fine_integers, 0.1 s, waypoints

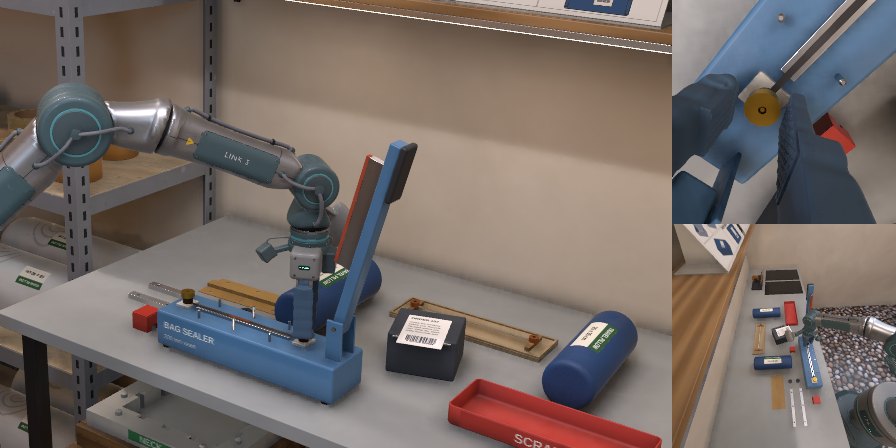R 393 -543 99, 0 0 -100, 98 21 0, 33. Base. Camera -1103 -1045 854, 90 27 -34, 31 -95 4
39256,-54282,9949,-19665,-24442,-18,3283,0,0,0

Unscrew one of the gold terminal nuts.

38931,-55228,9349,-26995,-16067,-13,3275,27,-20,2
